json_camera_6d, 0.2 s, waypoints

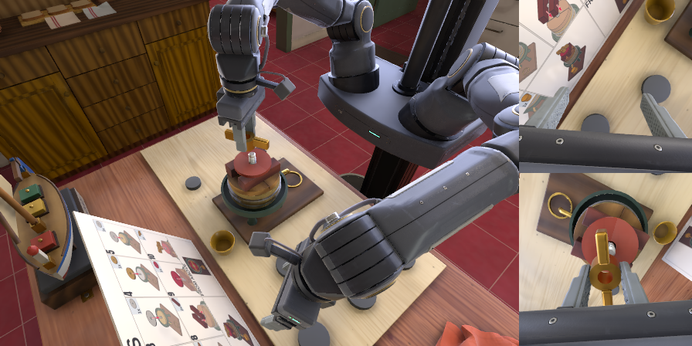R -29 -71 612, 4 67 75, -39 69 -60, 34. L 34 202 486, -31 52 80, 40 -69 60, 88. Camera 640, -4 -67 -74
{"right": {"position": [-0.029, -0.071, 0.612], "rotation": [0.918, 0.273, -0.288, -0.395, 0.695, -0.601], "gripper": 0.034}, "left": {"position": [0.034, 0.202, 0.486], "rotation": [-0.863, -0.505, -0.004, 0.401, -0.689, 0.604], "gripper": 0.088}}

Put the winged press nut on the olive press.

{"right": {"position": [-0.017, -0.060, 0.606], "rotation": [0.940, 0.226, -0.255, -0.338, 0.704, -0.624], "gripper": 0.023}, "left": {"position": [0.035, 0.202, 0.486], "rotation": [-0.863, -0.506, -0.004, 0.401, -0.689, 0.604], "gripper": 0.088}}
